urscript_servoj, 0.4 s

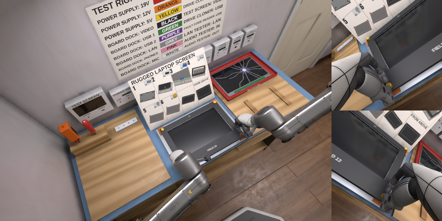R joints 83 56 -104 127 50 -64 102, 555 -139 842, -25 0 -97, 97 0 -25, 0, tips 19 45 121, 19 62 123, 7 48 70, -11 45 63. L joints 52 59 -66 127 47 -82 80, 554 192 842, -25 0 -97, -97 -1 25, 0, tips 18 -39 123, 19 -63 123, 7 -48 70, -11 -46 62. Torso joints 679. Base. Camera 339 297 1726, 51 -17 -85, -46 -88 -10
servoj([1.4570, 0.9834, -1.8148, 2.2104, 0.8651, -1.1124, 1.7729]) # right
rq_move(255) # right
set_thumb([0.019, 0.045, 0.121]) # right
set_index([0.019, 0.062, 0.123]) # right
set_middle([0.007, 0.048, 0.070]) # right
set_ring([-0.011, 0.045, 0.063]) # right
servoj([0.9082, 1.0221, -1.1583, 2.2242, 0.8185, -1.4384, 1.3973]) # left
rq_move(255) # left
set_thumb([0.018, -0.039, 0.123]) # left
set_index([0.019, -0.063, 0.123]) # left
set_middle([0.007, -0.048, 0.070]) # left
set_ring([-0.011, -0.046, 0.062]) # left
set_torso([0.679])
set_base([0.000, 0.000, 0.0000])

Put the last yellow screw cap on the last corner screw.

servoj([1.4084, 0.9913, -1.8231, 2.2585, 0.6774, -1.1700, 1.8635]) # right
set_thumb([0.019, 0.046, 0.121]) # right
set_index([0.020, 0.057, 0.121]) # right
set_middle([0.007, 0.048, 0.072]) # right
set_ring([-0.011, 0.045, 0.064]) # right
servoj([0.8615, 1.0293, -1.1745, 2.2710, 0.6590, -1.4287, 1.4437]) # left
set_thumb([0.019, -0.046, 0.120]) # left
set_index([0.020, -0.058, 0.121]) # left
set_middle([0.007, -0.049, 0.070]) # left
